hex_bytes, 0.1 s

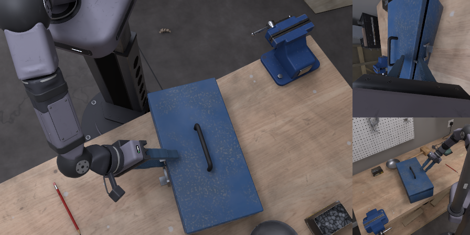R -27 904 222, 68 71 19, -68 71 -19, 48. Camera 1037, 0 94 35, 100 0 0

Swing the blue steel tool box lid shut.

7FF81180A800800800A03
